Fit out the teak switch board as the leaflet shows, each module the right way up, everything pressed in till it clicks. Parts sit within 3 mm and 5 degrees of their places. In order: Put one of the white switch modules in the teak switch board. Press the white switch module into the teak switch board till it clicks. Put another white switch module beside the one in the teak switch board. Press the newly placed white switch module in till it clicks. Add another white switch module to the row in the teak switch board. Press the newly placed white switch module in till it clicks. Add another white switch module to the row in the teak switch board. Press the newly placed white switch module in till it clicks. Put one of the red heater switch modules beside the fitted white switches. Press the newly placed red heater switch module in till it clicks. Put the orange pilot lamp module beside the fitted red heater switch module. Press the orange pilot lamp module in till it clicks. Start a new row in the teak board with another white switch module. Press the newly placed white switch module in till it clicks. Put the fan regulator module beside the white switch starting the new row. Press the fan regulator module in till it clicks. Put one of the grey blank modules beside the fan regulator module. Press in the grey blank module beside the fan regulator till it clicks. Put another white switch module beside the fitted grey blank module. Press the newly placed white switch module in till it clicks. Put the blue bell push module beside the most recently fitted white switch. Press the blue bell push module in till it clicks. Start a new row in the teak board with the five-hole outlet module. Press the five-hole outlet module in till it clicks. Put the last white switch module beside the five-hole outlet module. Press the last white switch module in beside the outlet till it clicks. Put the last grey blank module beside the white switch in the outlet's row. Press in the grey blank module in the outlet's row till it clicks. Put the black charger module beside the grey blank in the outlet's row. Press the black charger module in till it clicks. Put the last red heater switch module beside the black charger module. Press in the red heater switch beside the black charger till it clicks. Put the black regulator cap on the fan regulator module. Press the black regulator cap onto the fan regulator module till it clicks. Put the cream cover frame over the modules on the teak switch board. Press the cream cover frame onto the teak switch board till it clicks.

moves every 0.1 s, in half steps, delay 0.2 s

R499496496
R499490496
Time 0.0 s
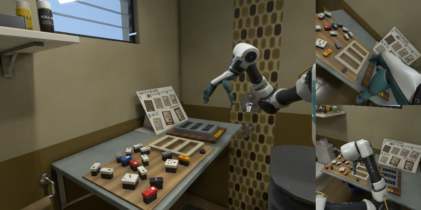C510 R567536454500600500415500553096t515488623i521606624m504606625r487607622l472604602e637541471

R501476496e509478499
R501458496502500501500e512462495
R501442496e508450494
R500440494e500452494
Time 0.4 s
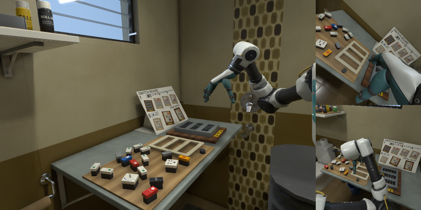C510 R567532454500600500415500553096t515488623i521606624m504606625r487607622l472604602e636538470

R497444495e500454494
R497448497e506454494
R498450499e510452495
R499454497e513454494
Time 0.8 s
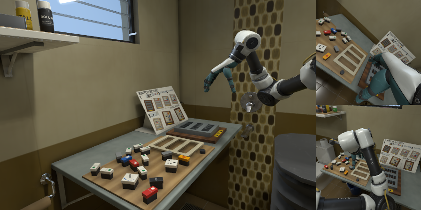C510 R567521454500600500415500553096t515488623i521606624m504606625r487607622l472604602e634529469

R499468497e521460492
Re521476494
R499496497
hold
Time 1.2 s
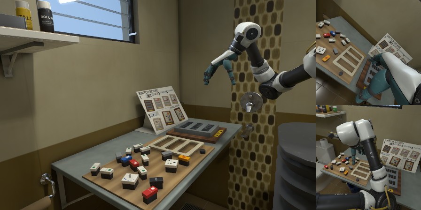C510 R567515454500600500415500553096t515488623i521606624m504606625r487607622l472604602e636522467

R499496497500500500500
hold
hold
hold
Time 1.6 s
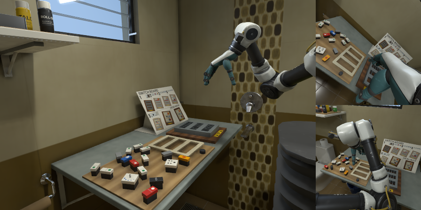C510 R567516454500600500415500553096t515488623i521606624m504606625r487607622l472604602e636523467

Ri501500500r500489501l500498501
Ri502500500m501500500r500458494l502476507
Ri502500500m502500500r502437467l506446496
Rm502500500r503452448l507440467
Rl505464455
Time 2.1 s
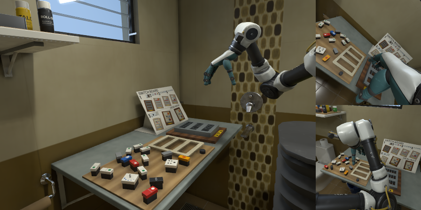C510 R567515454500600500415500552096t515488623i522605624m504606625r487588622l472596606e636523467

Rl501491467
Rl500501486
Rr500500498l500501496
Rr500500496l500501497 B499498504
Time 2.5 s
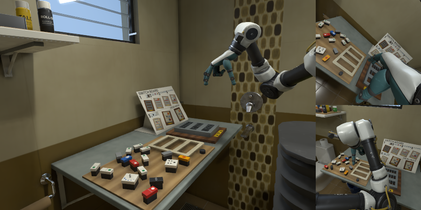C510 R567515454500600500415500553096t515488623i523606624m506606625r490540571l479538564e636523467

B498493515
B496487530
B494481544
B493475556
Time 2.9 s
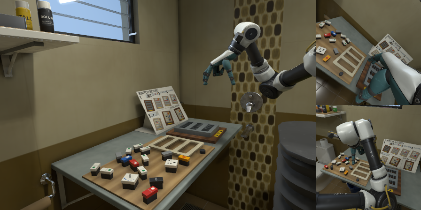C510 R566515454500600500414500551096t515488623i523606624m506606625r490540567l478539560e635522469

B492470566
B491468571
R497496495 B491466575
B492467573
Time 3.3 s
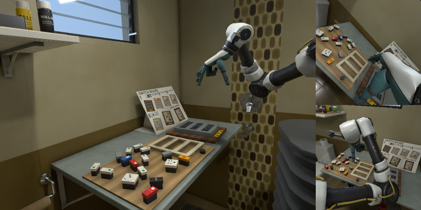C510 R558515453500600500407500537096t515488623i523606624m506606625r490540567l478539560e625522478

B492469569
B493473562
B494478551
R498496493500500500500 B495483538
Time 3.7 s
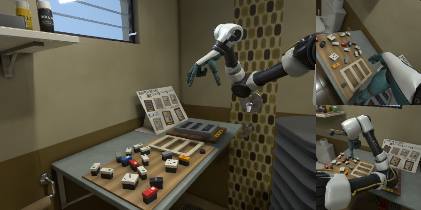C510 R548515448500600500401500516096t515488623i523606624m506606625r490540567l478539560e606523486

B497490523
B499496509
hold
hold
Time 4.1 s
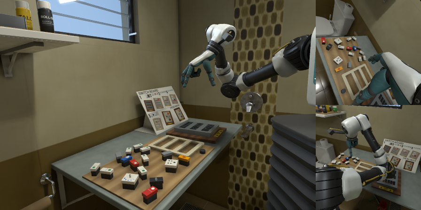C510 R542515445500600500400500504096t515488623i523606624m506606625r490540567l478539560e595523489

hold
hold
hold
hold
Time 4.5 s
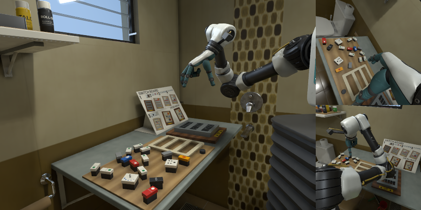C510 R542515444500600500400500504096t515488623i523606624m506606625r490540567l478539560e596523490

hold
hold
hold
R497496497497502501500
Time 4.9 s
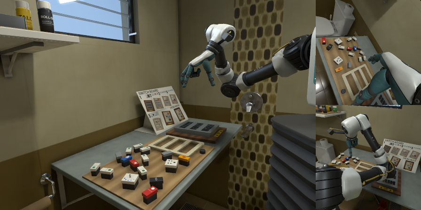C510 R542515445500600500400500505096t515488623i523606624m506606625r490540567l478539560e596523490

R493494496494502500500
R488492492487504500500
R482488490481506500500
R478486489477510501500
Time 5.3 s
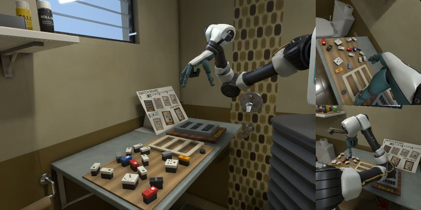C510 R541515445500600498400500505096t515488623i523606624m506606625r490540567l478539560e596523490

R472484489472512502500
R466480487468512500500
R462476488462514500500
R456472488456518500500
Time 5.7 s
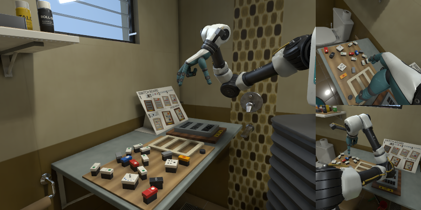C510 R537513442499598483401501511096t515488623i523606624m506606625r490540567l478539560e596523489

R453470489452520499500
R448466492446522497500
R442460498441526495500
R436456504436530496500
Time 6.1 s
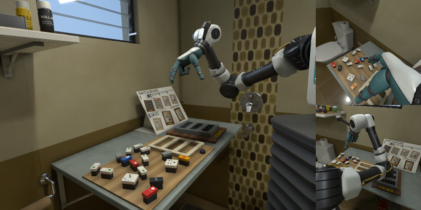C510 R528508439496589455403507521096t515488623i523606624m506606625r490540567l478539560e594523488

R433452512432532495500
R429450519427532493500
R425448530421534489500
R420450546418536488500
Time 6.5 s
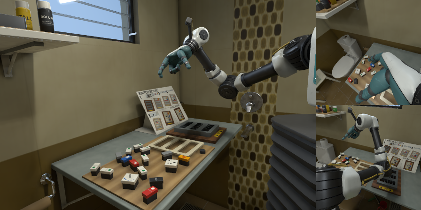C510 R513498440485558420410525535096t515488623i523606624m506606625r490540567l478539560e591524486

R418452560414538487500
R417458574410540486500
R419466589407542482500
R419476606403542481500
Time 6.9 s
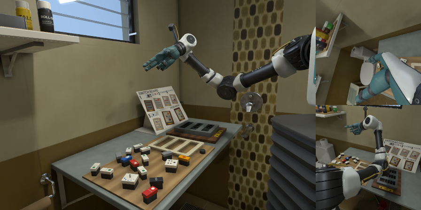C510 R498488448469515406420550534096t515488623i523606624m506606625r490540567l478539560e589524485

R420480611396540483500
R427474594389532493500
R439460566384524509500
R447460548386518516500
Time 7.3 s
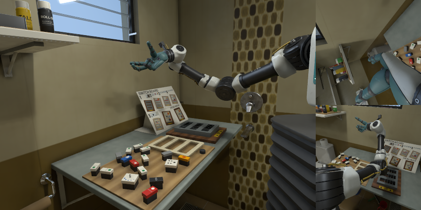C510 R480481469444462426436576511096t515488623i523606624m506606625r490540567l478539560e586525482

R453474548388516514500
R457490555392516509500
R466500560396518504500
R474504561399518501500
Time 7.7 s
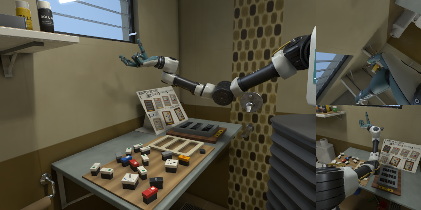C510 R468473484440421483430561463096t515488623i523606624m506606625r490540567l478539560e580530472

R482506555403516500500
R486512548405514503500
R491520541406514505500
R493530534410514506500
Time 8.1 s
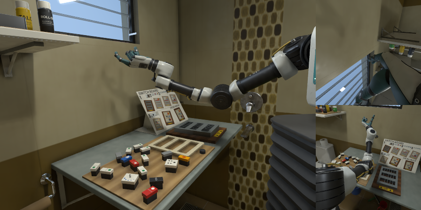C510 R461475499442431544424525440096t515488623i523606624m506606625r490540567l478539560e574532464

R496538524412514507500
R499542515413514510500
R502544507417514511500
R504546499423514511500
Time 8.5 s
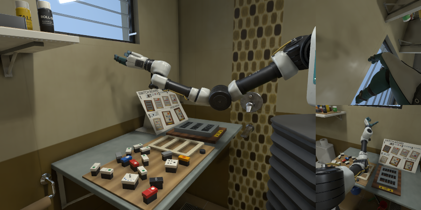C510 R459484509450471582418484444096t515488623i523606624m506606625r490540567l478539560e570532457

R504548493427514510500
R505548485430516509500
R506546481434518508500
R505546477438518509500
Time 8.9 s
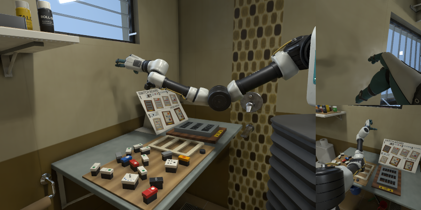C510 R459498511460522589416452474096t515488623i523606624m506606625r490540567l478539560e566531450

R506544475445516507500
R507540473449516507500
R509534471454516506500
R509530471458516505500
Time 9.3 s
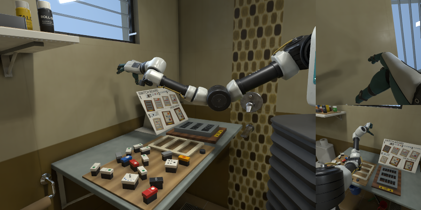C510 R460510506467555577418443506096t515488623i523606624m506606625r490540567l478539560e564530445

R509526471465514503500
R507522473470512503500
R507518477474510502500
R506512481479508501500
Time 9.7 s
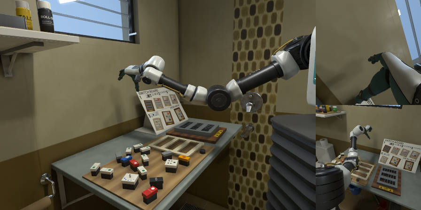C510 R462518500472574562422445530096t515488623i523606624m506606625r490540567l478539560e563530442

R506510483483508501500
R504504487489506501500
R505502491494504500500
hold
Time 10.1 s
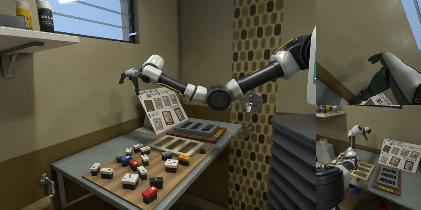C510 R463521496475582552425450542096t515488623i523606624m506606625r490540567l478539560e562529440

hold
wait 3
R503492497
R504490495
hold
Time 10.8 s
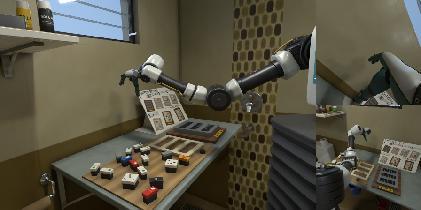C510 R463522496475583551425450544096t515488623i523606624m506606625r490540567l478539560e562529440

hold
hold
R510514482494504498500
R517534466488508498500
R524556447482512496500
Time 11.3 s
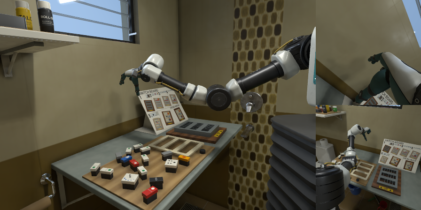C510 R463521496475582551425450544096t515488623i523606624m506606625r490540567l478539560e562529440

R527566435478514495500
R529572430475516494500
R531574430475516494500
R531576430475516494500
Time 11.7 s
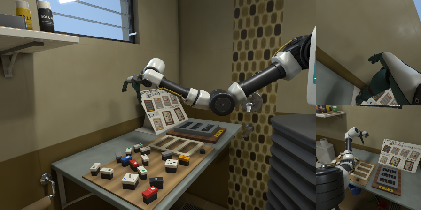C510 R468534485482589541428459556096t515488623i523606624m506606625r490540567l478539560e565536433

R530576432475516494500
R530574432475516494500
R532574433475516494500
R533576431475516494500
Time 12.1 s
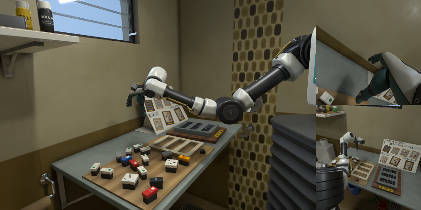C510 R474550471489596526434473570096t515488623i523606624m506606625r490540567l478539560e569542425

R530572434475516494500
R524560445479514493500
R517542459485510495500
R511520478
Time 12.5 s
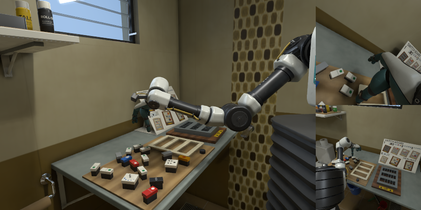C510 R480565457495599510442489580096t515488623i523606624m506606625r490540567l478539560e573546419

R506506489
hold
hold
hold
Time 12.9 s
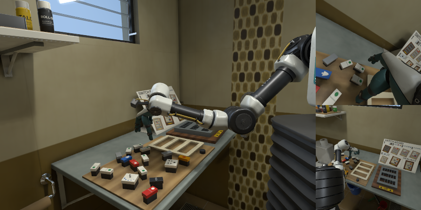C510 R482570453497600505444494583096t515488623i523606624m506606625r490540567l478539560e573547417

R503504499t500511501i500485501m500488500
R504510501
R504514501t500513501i500488500m500488500
R504512501t500512500i500489500m500488500
R502512501t500512500i500488500m500488500
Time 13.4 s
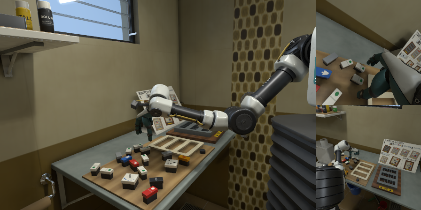C510 R482572453497600505444494583080t515498624i523591625m506595625r490540567l478539560e574548418

R504510501500502500500t500511500i500489500m500488500
R503510499t500510500i500495500m500495500
R503510499t500503500i500497500m500495500
R503510499t500503500m500496500
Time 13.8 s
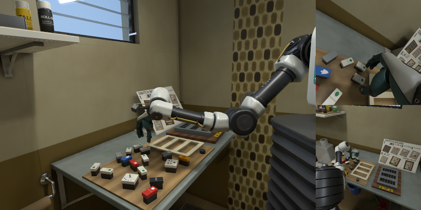C510 R483575454497600505445494583051t515512625i523578626m506581625r490540567l478539560e575548418

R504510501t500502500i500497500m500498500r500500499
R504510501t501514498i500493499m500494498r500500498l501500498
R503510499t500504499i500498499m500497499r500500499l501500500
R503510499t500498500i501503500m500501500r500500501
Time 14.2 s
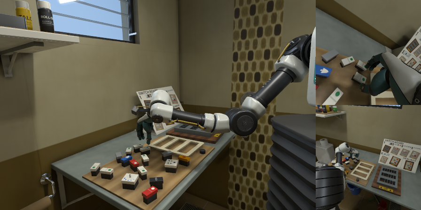C510 R483577454497600505445494583043t515517624i523575625m506577625r490540566l478539560e575549418

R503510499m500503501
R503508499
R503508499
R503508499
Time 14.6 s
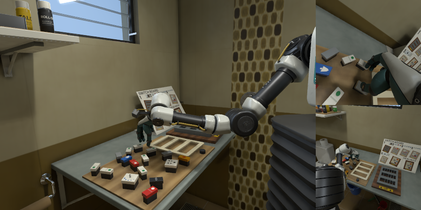C510 R483580454497600505445494583042t515519624i524576625m506576625r490540566l479539560e576550419

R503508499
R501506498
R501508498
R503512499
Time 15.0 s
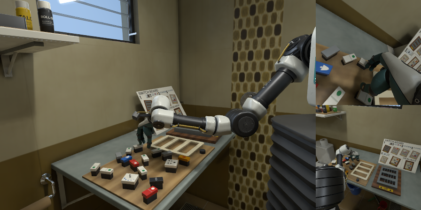C510 R483583454497600505445494583043t515518624i524576625m506576625r490540566l479539560e576550419

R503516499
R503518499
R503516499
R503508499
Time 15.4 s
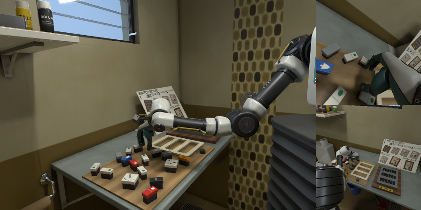C510 R483586454497600505445494583043t515518624i524576625m506576625r490540566l479539560e577551419

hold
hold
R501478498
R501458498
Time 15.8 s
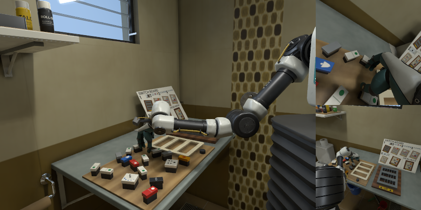C510 R483588454497600505445494583043t515518624i524576625m506576625r490540566l479539560e577551419

R501430496
R503422497
R501424498
R501442498500500500500
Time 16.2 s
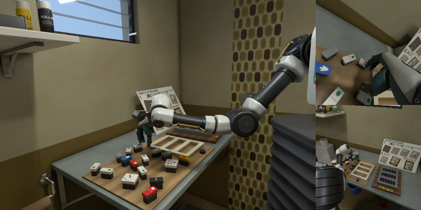C510 R483579454497600505445494583043t515518624i524576625m506576625r490540566l479539560e576550419

R501468498
hold
R503496497
hold
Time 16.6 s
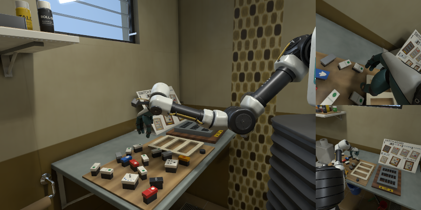C510 R483570454497600505445494583043t515518624i524576625m506576625r490540566l479539560e574548418

hold
R515496492500504500500
R532496485500508500500
R548496476500512500500
R555496472500514500500
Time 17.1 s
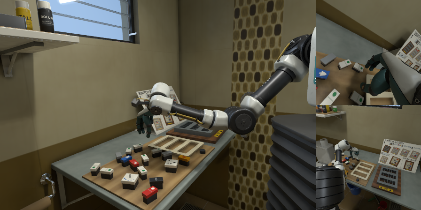C510 R484570454497600505446494584043t515518624i524576625m506576625r490540566l479539560e574548418

R550498474500514500500
R538498481500510500500
R520498490
R508496496
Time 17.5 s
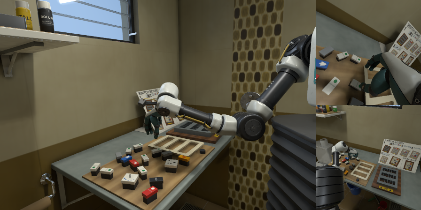C510 R494570449497600505454494589043t515518624i524576625m506576625r490540566l479539560e581553412

hold
hold
hold
R503528499
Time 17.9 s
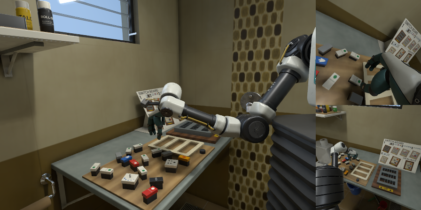C510 R496570448497600505455494589043t515518624i524576625m506576625r490540566l479539560e581554411

R503560499500502500500
R503574499
R501556498
R501540496
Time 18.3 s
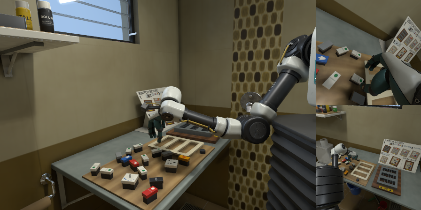C510 R496577448498600505456494589043t515518624i524576625m506576625r490540566l479539560e584556412

R501526496
R503520499
R503516499
hold
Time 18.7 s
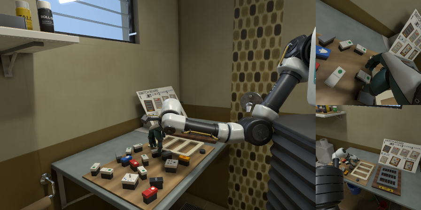C510 R496585448497600505456494589043t515518624i524576625m506576625r490540566l479539560e585557412

R501500498
hold
hold
Rt500512500i500488500m500488500
Rt500513500
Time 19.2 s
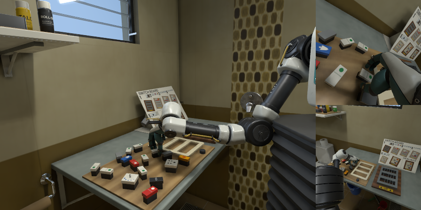C510 R496588448497600505456494589043t515518624i524576625m506576625r490540566l479539560e586557412

Rt500512500i499487500m500488500
Rt500501500i499498500m500499500r500500499
Rt500507497i499496498m500497498r500501498l500500498
Rt501516494i499493497m500494496r500500497
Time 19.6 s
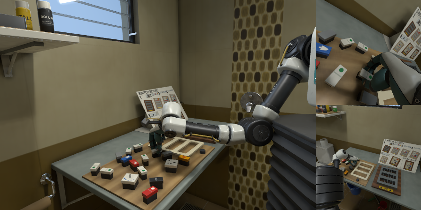C510 R496588448497600505456494589020t515529625i524564626m506564626r490540566l479539560e586557412

Rt502520493i499491497m500491496r500500497l500500497
Rt502518494r500500497
Ri499491497r500500497l501500498
Rr500500497l501501498
Rr500500497l500501498
